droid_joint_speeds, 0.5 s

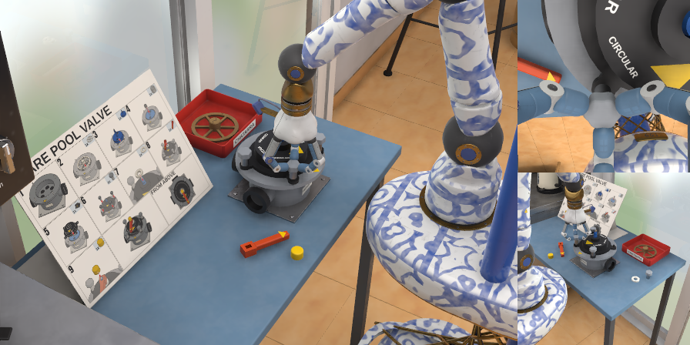R joints -10 8 10 126 -2 46 146, 383 111 127, 0 0 -100, -58 -82 0, 24, tips 0 -21 132, 17 9 132, -16 9 132. Torso joints 491. Base. Camera -188 1262 1195, 38 -66 -64, -87 -49 0

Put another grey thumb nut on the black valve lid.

[-0.05, -0.01, -0.05, -0.01, 0.01, 0.02, 0.46, 0.94, 0.000, 0.002, 0.000, -0.003, 0.001, -0.003, 0.000, -0.001, -0.003, 0.000, 0.000, 0.000, 0.000]
